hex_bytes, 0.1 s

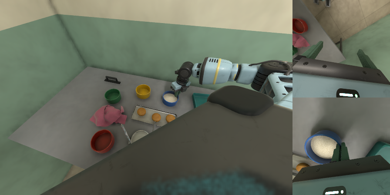R 215 529 442, 0 100 0, 92 0 40, 4. L -504 229 -63, 0 100 0, -88 0 -48, 110. Base. Head -29 52. Camera 573, 0 78 62, 100 0 0

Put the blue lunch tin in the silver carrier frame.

800800800800800800FFF800800800800800800000800800800800800
